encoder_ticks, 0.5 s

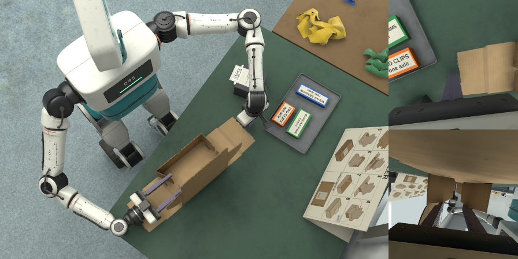R joints 37 42 -43 79 142 -69 88, 490 -88 886, 0 100 -4, -100 0 -1, 59. L joints 93 56 -99 96 91 -83 41, 482 309 813, 0 0 -100, 1 -100 0, 0. Torso joints 277. Base. Camera 773 -208 2346, -26 20 -94, 64 77 -1
2469,2527,1562,2941,3664,1265,3047,59,3102,2680,923,3139,3080,1102,2512,0,277,0,0,2048

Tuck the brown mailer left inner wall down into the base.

2470,2525,1553,2927,3646,1250,3030,63,3112,2661,906,3142,3088,1112,2532,0,277,0,0,2048
